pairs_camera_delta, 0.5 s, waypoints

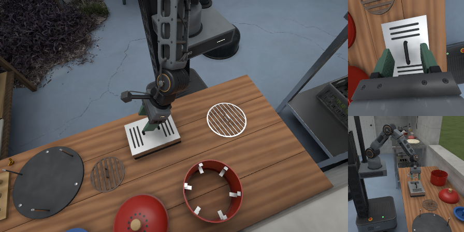R -93 14 623, -47 59 66, -35 -81 47, 55. Base. Camera 1434, -6 -48 -87

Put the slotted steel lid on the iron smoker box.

position x=+7 y=-62 z=-36 rotation rx=+0.1 ry=+0.0 rz=+0.1 | base forward=+0 left=+0 turn_left=+0.0
